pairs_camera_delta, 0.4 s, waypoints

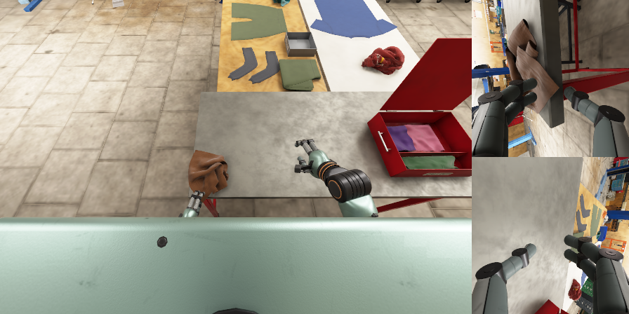R 240 -18 644, -16 -38 91, -14 -91 -40, 40, tips 0 -29 145, 12 28 147, -12 28 146. L -160 185 781, 23 -55 81, -12 80 58, 39, tips 0 29 145, 12 -27 147, -12 -27 147. Base. Head 0 63. Camera 1638, 0 -45 -89

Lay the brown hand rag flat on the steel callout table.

R: position x=+0 y=+0 z=+0 grip=-1 thumb thumb_x=+0 thumb_y=+0 thumb_z=+0 index index_x=+0 index_y=+0 index_z=+0 middle middle_x=+0 middle_y=+0 middle_z=+0 | L: position x=+2 y=-1 z=-2 rotation rx=-0.1 ry=-0.7 rz=-1.4 grip=-19 thumb thumb_x=+0 thumb_y=-13 thumb_z=-2 index index_x=+0 index_y=+10 index_z=-2 middle middle_x=+0 middle_y=+10 middle_z=-2 | base forward=+0 left=+0 turn_left=+0.0 | head pan=-0.1 tilt=-0.1
